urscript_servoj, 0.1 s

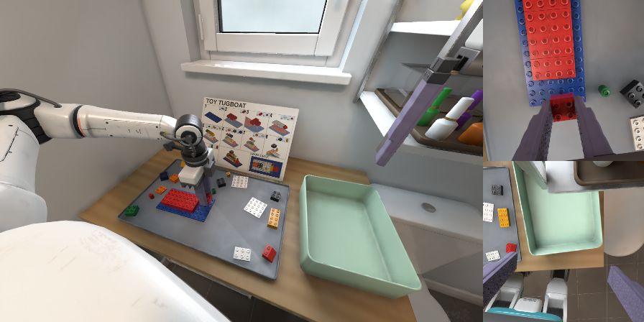R joints 135 25 -106 86 -50 98 -122, 426 -111 359, 0 0 -100, 0 -100 0, 128. L joints 108 73 -118 121 -91 78 -24, 371 327 64, 0 -1 -100, 95 31 0, 30. Torso joints 375. Base. Head 31 40. Camera 142 45 514, 65 40 -64, 52 -85 0
servoj([2.3642, 0.4340, -1.8502, 1.4978, -0.8690, 1.7125, -2.1297]) # right
rq_move(0) # right
servoj([1.8835, 1.2684, -2.0567, 2.1184, -1.5874, 1.3561, -0.4216]) # left
rq_move(194) # left
set_torso([0.375])
set_base([0.000, 0.000, 0.0000])
set_head([0.5489, 0.6990])

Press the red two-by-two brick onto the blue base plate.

servoj([2.3637, 0.4335, -1.8507, 1.4966, -0.8699, 1.7127, -2.1306]) # right
servoj([1.8804, 1.3292, -2.0657, 2.1495, -1.6154, 1.3694, -0.5053]) # left
rq_move(218) # left
set_base([0.000, 0.000, -0.0001])
